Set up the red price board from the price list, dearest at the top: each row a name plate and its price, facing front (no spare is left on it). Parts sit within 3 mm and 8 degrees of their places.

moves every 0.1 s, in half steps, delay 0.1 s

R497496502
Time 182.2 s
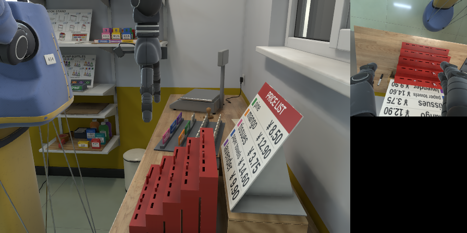C518 R480552442500600500499500600152t500408677i515590678m485590678e380423414

B501503499
B502511495
B504521490
B507531486
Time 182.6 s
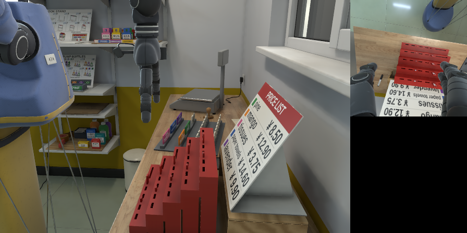C518 R479552443500600500500500600152t500408677i515590678m485590678e380423416

B509541482
B510550478
B512556475
B513561473
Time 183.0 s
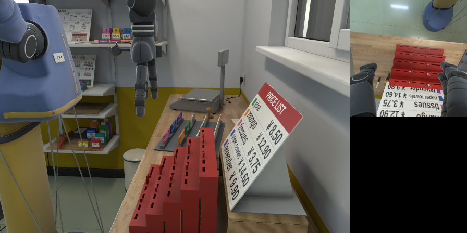C518 R475551454500600500506500600152t500408677i515590678m485590678e375422431

B514564472
B515566471
R499498503 B514565471
B514563472
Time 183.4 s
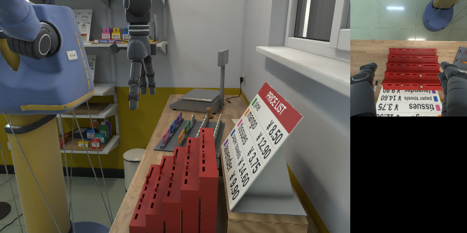C518 R471551469500600500515500599152t500408677i515590678m485590678e369423454

B513559474
B511553477
B509545480
B508535484
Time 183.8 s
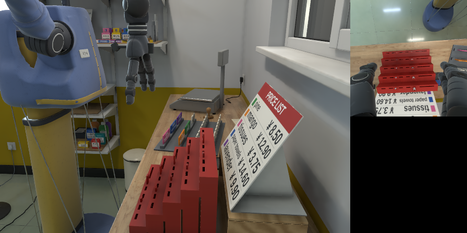C518 R468551483500600500522500598152t500408677i515590678m485590678e365423476

B506526489
B503515494
hold
hold
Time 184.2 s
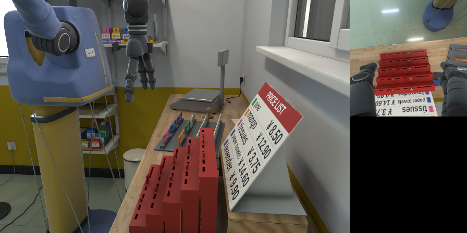C518 R468552489500600500525500597152t500408677i515590678m485590678e363423486

hold
hold
hold
R492494509502500499500t500506500i500494500m500494500
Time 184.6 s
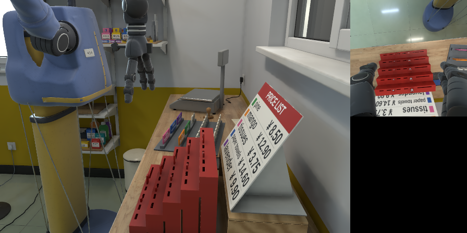C518 R467552488500600500525500597152t500408677i515590678m485590678e364423487

R481492511505500497500t500512500i500488500m500488500
R465490511509500492500t500511500i500489500m500489500
R453488515515502489500t500509499i500490499m500490499
R448488521516502488500t500507499i500490499m500490499
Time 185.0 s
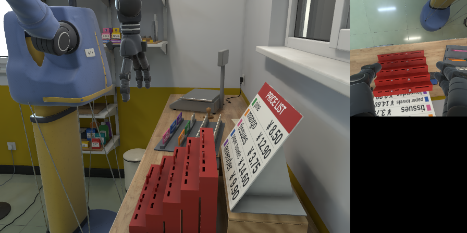C518 R463550490504600505525494597136t500420677i515578679m485578679e356426484

R450488525516500488500t500506500i500489500m500489500
R453488527517498490500t500506500i500488500m500488500
R458490527516498491500t500507500i500495500m500495500e423542487
R461494525514498492500t500508500i500495500m500495500e431536493
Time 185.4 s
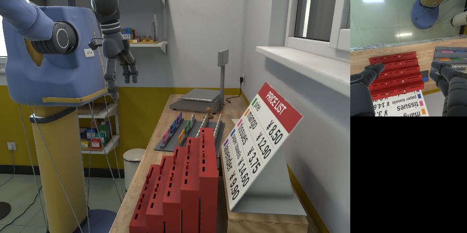C518 R452548495513598517524480595114t500428677i515565678m485565678e334438477

R462494527514498492500t500508500i500497500m500497500e431546489
R461496525516498491500t500499500e430556487
R463496524516496491500t500508501i500489500m500489500e432556491
R463500528516494491500t500503500i500499500m500499500
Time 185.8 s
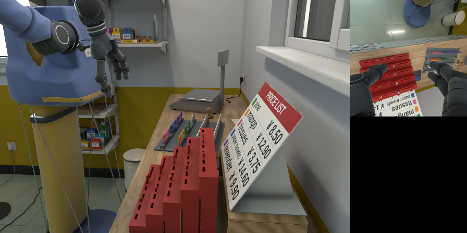C518 R444548500520594528521468593105t500434677i515561678m485561678e318447475

R467500531513494490500t500508500i500495500m500495500
R468500532513494490500t500500499i500504500m500504500
R466506538516492488500
R468512544517488486500
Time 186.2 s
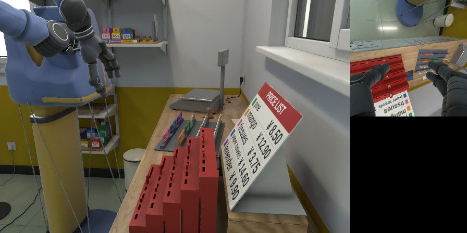C518 R437549506525589538513457589096t500440677i515558678m485558678e305457475

R471516549518486483500
R477526557518484480500
R486536564517480478500
R501546569514476476500
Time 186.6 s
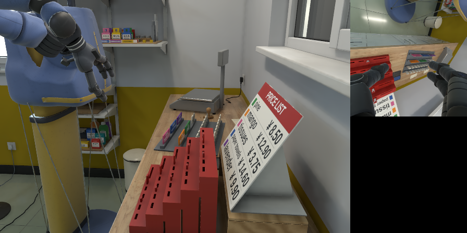C518 R432554517532579553497445584099t500438676i515560678m485560678e293466477

R516552572509474476500
R531556570507472475500
R542560568502472476500
R552562567500472477500
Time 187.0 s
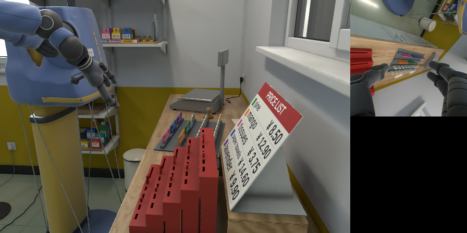C518 R436566532533569564470443577099t500438676i515560678m485560678e297476472

R558562564497472479500
R560560560494474478500
R563554556493476481500
R561550553493476483500
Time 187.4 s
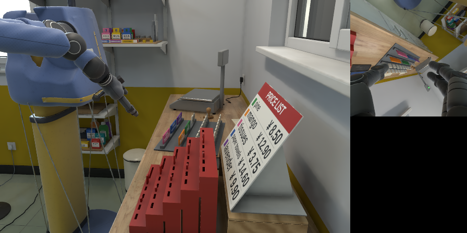C518 R449580545529566569446451569099t500438676i515560678m485560678e315496460

R563546549491478484500
R564544546491478484500
R563540545491478484500
R563538542490478487500
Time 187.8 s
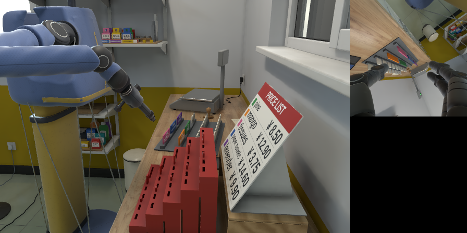C518 R463590555524566571429462559099t500438676i515560678m485560678e337524454

R566538543489478488500e609592509
R573538546488476486500
R575534546488474486500
R578532547489474488500
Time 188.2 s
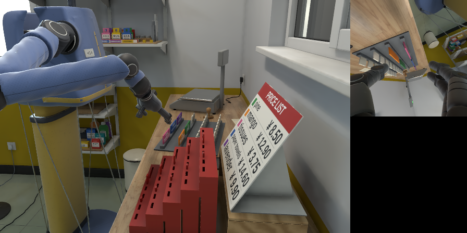C518 R479600564518569571416473547099t500438676i515560678m485560678e362545456

R583526547487472489500
R586518549485470490500
R589508550483470491500
R592494551482470492500
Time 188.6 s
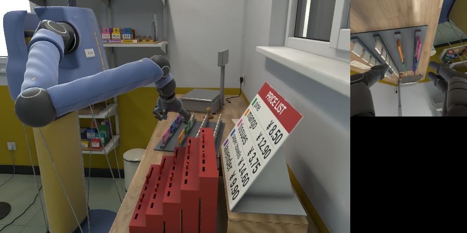C518 R499606575506574567405484526099t500438676i515560678m485560678e401560467

R586482549483472494500
R571476542482476497500e625468552
R557472534483480498500e605442541
R550470531485482497500e593420534
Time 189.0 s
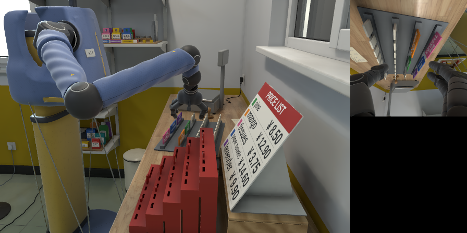C518 R514603583497580560401489511099t500438676i515560678m485560678e423557477

R551470533486484499500e593406536
R551468533484484500500e589400541
R551466535483484498500e585396548
R553468539481484499500e585394559
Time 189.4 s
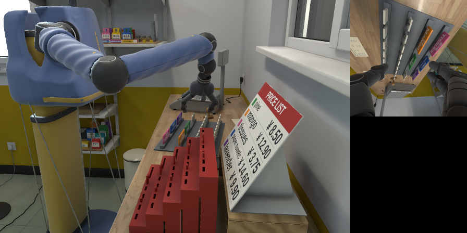C518 R525597589490586550401489499099t500438676i515560678m485560678e443538485

R559468542479482500500e592390579
R562470547478480499500e594384594
R564476551478480499500e587380607
R565484552476480498500e582378621
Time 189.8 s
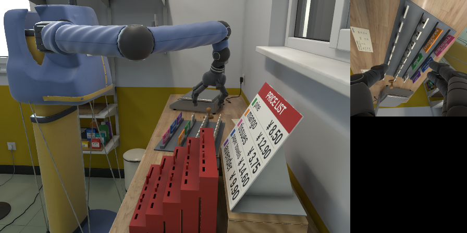C518 R539591598483592536402488486099t500438676i515560678m485560678e463513502

R565492552476480498500e576396636
R568488553479478496500e571420642
R561500553480480498500e561446641
R550506547483484498500e549454633
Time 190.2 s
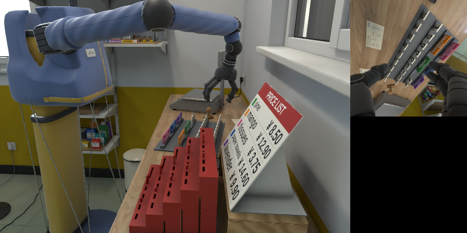C518 R554589608480596518405485472099t500438676i515560678m485560678e479491530

R541506539487486498500e534456614
R528506528492490498500e521470585
R515502519494494497500e514486556
R508500509e509492536
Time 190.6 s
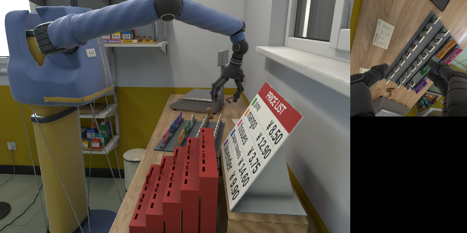C518 R562591615478597508408483465099t500438676i515560678m485560678e487481553

R503500505e507494524
hold
R499498505500500500500
hold
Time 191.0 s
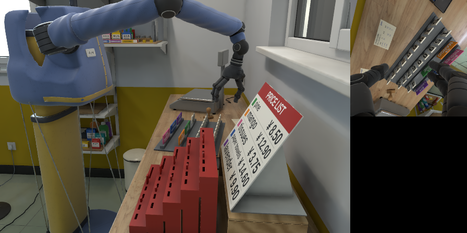C518 R563591616479598507408483465099t500438676i515560678m485560678e487478557

R498498504
hold
hold
R495496503
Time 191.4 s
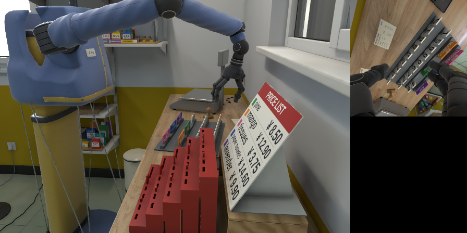C518 R563591616479597507408483465099t500438676i515560678m485560678e487479558

R494496506
hold
hold
hold
R492500498499502498500t500508500i500493500m500493500e499498498
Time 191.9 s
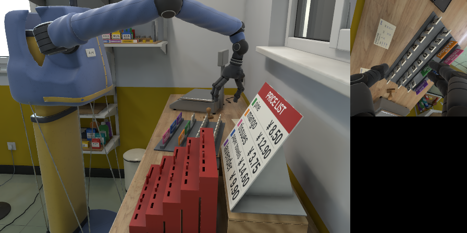C518 R563591616479597507408483465099t500438676i515560678m485560678e487478557

R483504491499504498500t500513500i500488500m500488500e494494485
R470510480498510497500i500488500m500488500e487490466
R460514475498514497500t500508500i500488500m500488500e482496448
R458516471497518495500t500511500i500488500m500488500
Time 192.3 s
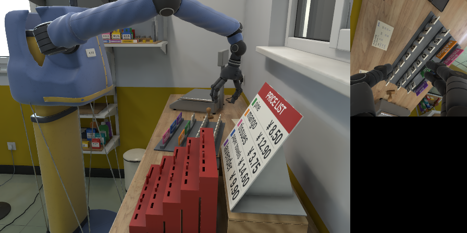C518 R559593614481598507407484468079t500449676i515550678m485550678e485476553

R458520471497518495500t500511500i500488500m500488500
R460520475498518497500t500511500i500488500m500488500
R461520476496518498500t500512500i500488500m500488500
R462520478495520496500t500512500i500488500m500488500
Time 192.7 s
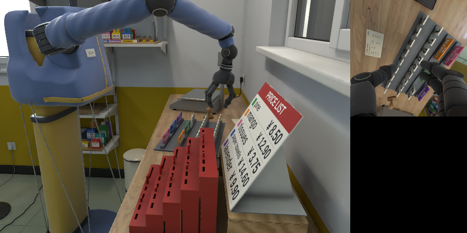C518 R551597607485599507403487481053t500461676i515537678m485537678e480478538

R462522478495520496500t500504500i500499500m500499500
R461522476496518498500t500507498i500494498m500494498
R463522475496518498500t500503500i500496500m500496500
R464524477496518498500t500506499i500495499m500495499
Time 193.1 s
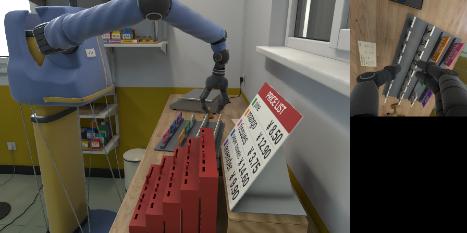C518 R543603602489599506401489496035t500471676i515528678m485528678e476481528

R464524477496518498500t500514496i500489497m500489497
R463526475495518496500t500501500i500499500m500499500
R460528475495518496500t500507498i500494499m500494499
R460530475495516499500t500493503i500504502m500504502
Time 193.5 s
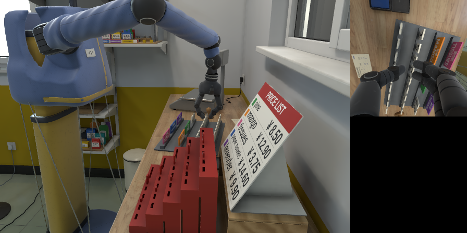C518 R536609595492600504401492510015t500482674i515519676m485519676e472485519

R462530474495516499500e487520473
R464532477496514498500e485516474
R466534481497510499500
R476530486
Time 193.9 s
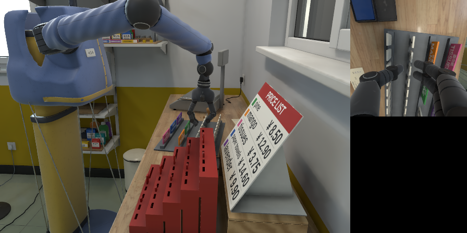C518 R528616589495600501403494522024t500475676i515522678m485522678e468488512

R487522494
R496514500500500500500
R499506503
R499500503
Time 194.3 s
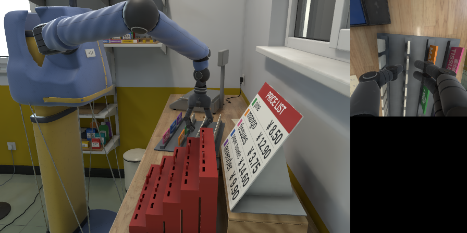C518 R524622587494600501403494524025t500475677i515523678m485523678e467492510

hold
hold
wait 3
R500496504
hold
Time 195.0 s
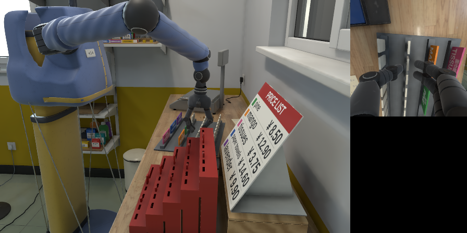C518 R524622587494600501403494524025t500475677i515523678m485523678e467492510

hold
hold
R500508500t500505500i500496500m500496500
R501520497
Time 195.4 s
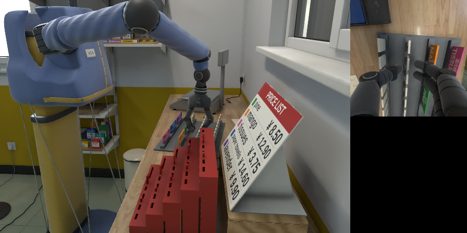C518 R525622587494600501403494524025t500475677i515523678m485523678e467492510

R499528498t500505500i500496500m500496500
R498528501t500505500i500496500m500496500
R498520501t500505500i500496500m500496500
R499510503t500505500i500496500m500496500
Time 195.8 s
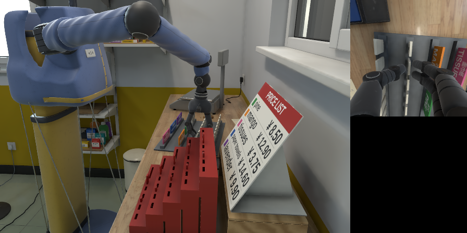C518 R525629586494600501403494524014t500482677i515518678m485518678e468496510

Rt500505500i500496500m500496500
R497500502t500505500i500496500m500496500
Rt500505500i500496500m500496500
Rt500500499i500499500m500495500
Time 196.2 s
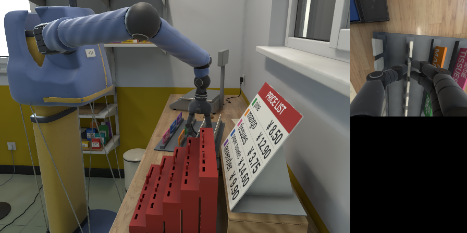C518 R525630586494600501403494524004t500487677i515514678m485514678e468497510

R499498503t500509496i500494497m500494497
Rt500518491i500486494m500487494
R499496503t500526486i500481491m500482491
R499490503
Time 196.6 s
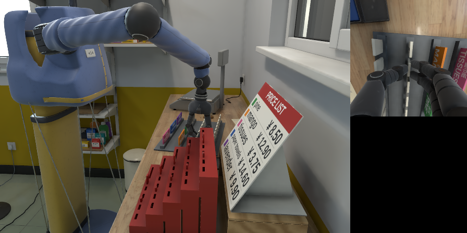C518 R525630586494600501403494524000t500489676i515512677m485512678e468497510

R498482504i500481491m500481491
R498476504
R498464501
R497454499500502500500e493474495
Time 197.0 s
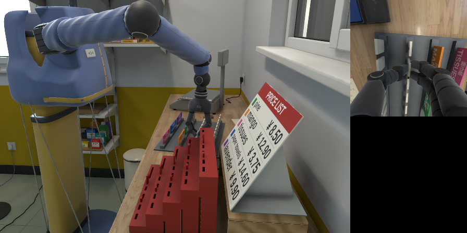C518 R525626587494600501403494524000t500490676i515512677m485512677e468495510

R494440494500506500500e485464490
R491430484500510500500
R482430462500520500500
R474436439498528501500
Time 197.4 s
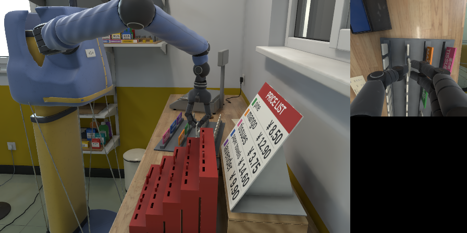C518 R524613584495600502405495530000t500490676i515512677m485512677e464488507

R469456430501534502500
R469476430501538502500e444498443
R471488434498538501500
R471492438498536501500e450490457
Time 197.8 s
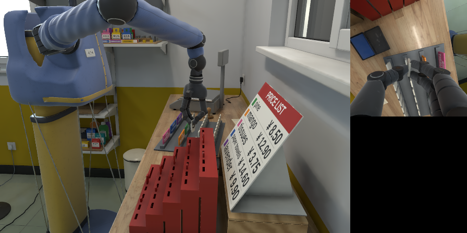C518 R517605568496600503416494554000t500490676i515512677m485512677e451484494

R470494441498538501500e448478463
R470490441500538500500e445486460
R469490442500536500500e445502458
R471488443500536500500
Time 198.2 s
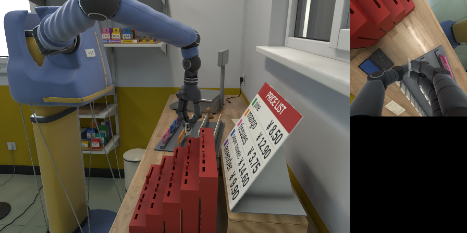C518 R511604554497600504434495575000t500490676i515512677m485512677e440481485

R471486445498538501500
R470484448499538503500
R471482450498538501500
R474480451500536500500
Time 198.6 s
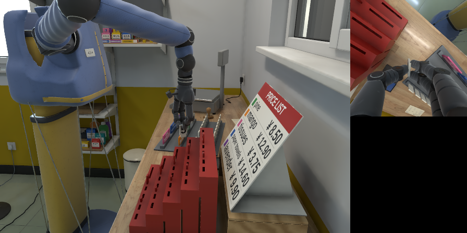C518 R505602542497600505458494591000t500490676i515512677m485512677e427483476

R473480449500536500500e443504469
R472482447498538501500e445502472
R473484449498538501500e447508473
R476484451500538500500e448512474
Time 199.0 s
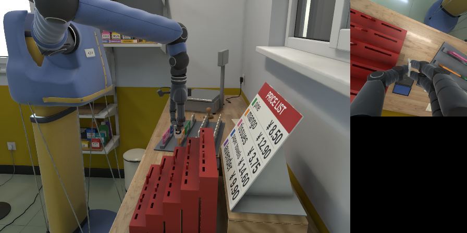C518 R499598530499600505485495599000t500490676i515512677m485512677e415483469

R478486450500536500500e449510476
R477488449498536501500
R477490449498538501500
R477492449500538500500
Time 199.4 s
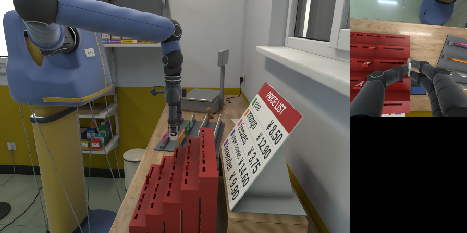C518 R495596518501600506513494599000t500490676i515512677m485512677e404485464

R479496448500538500500
R481498447498536501500
R482498448498536501500e460512486
R482498448498538501500e461510488
